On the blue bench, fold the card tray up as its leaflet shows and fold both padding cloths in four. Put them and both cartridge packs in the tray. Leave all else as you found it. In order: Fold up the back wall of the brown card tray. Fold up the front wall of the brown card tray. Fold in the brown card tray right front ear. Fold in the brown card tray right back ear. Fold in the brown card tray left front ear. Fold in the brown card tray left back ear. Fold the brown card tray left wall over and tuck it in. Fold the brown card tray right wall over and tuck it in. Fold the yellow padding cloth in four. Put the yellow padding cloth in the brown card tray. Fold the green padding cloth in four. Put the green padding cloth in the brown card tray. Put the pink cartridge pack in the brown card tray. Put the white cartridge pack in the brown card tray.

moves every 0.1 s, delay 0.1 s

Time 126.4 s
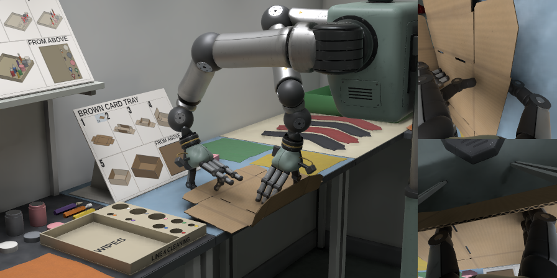C515 R552662698484598511430497429126t500424645i523575646m500574646r477574647e552541743 L500661699536589473428545553036t500528629i523399630m500474630r477399630e502554662

L502499499
Rt500503501m500498501
Ri500496501
L501499499
hold
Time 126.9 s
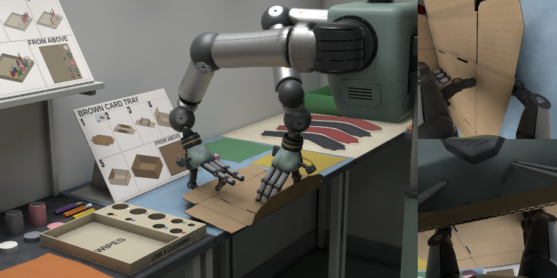C515 R552662698484598511430497429126t500424644i523575646m500574647r477574647e552541743 L501661699537589473428545552036t500528629i523399630m500474630r477399630e501553661

R501501501
R501498501i500496502
R500495501t500504502
R499493502500499499500m500499500
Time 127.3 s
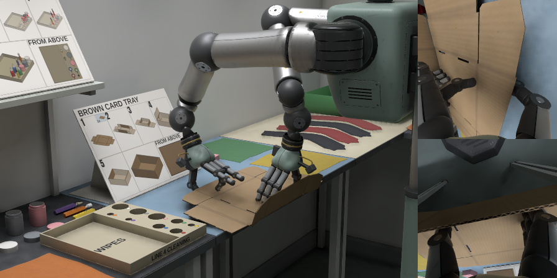C515 R552661698484598511430497429126t500425645i523573647m500573647r477574647e552541743 L500661699537589473428545552036t500528629i523399630m500474630r477399630e501553661

R496494503499498498500t500499500i500501500m500501500
R492495505497496496500
R490496507496494494500i500503499
R489496508496494493500
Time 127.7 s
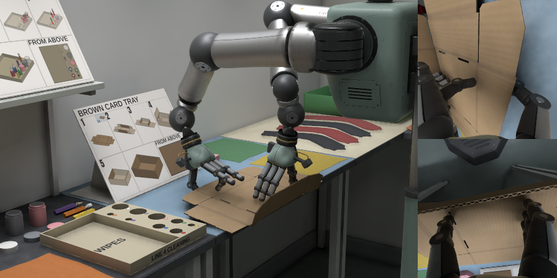C515 R549659700489599508433498426126t500425646i523572647m500574647r477574647e554538747 L500660699537589473428545552036t500528629i523399630m500474630r477399630e501553661

R489497508496494493500
R489497507496494494500
R492499505496496495500e508503514
R495502503498498497500e506511512
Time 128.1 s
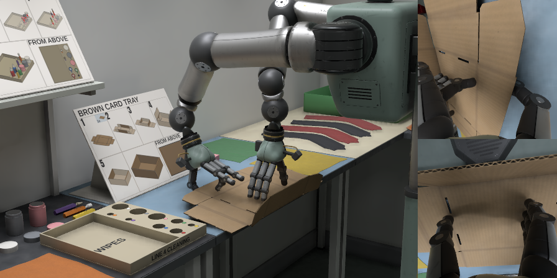C515 R544658703498600501440500420126t500425645i523574647m500574647r477574647e558536755 L500660699537589473428545552036t500528629i523399630m500474630r477399630e501553661

R498505502e503511507
R500506500e500509501
R501507500
R501508500
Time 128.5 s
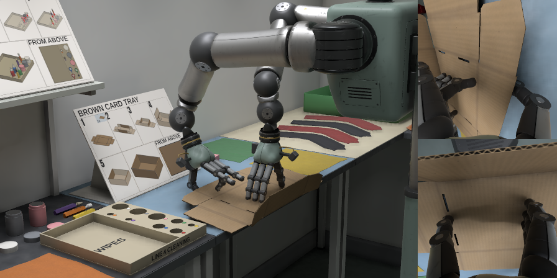C515 R543660704500600500441500419126t500425645i523574647m500574647r477575647e560540757 L500661699537589473428545552037t500528629i523399630m500474630r477399630e501553661

R501508499r500499500 Lt500499499
R501510499
R501510500m500500499r500498500 Lt500497498
R502509500
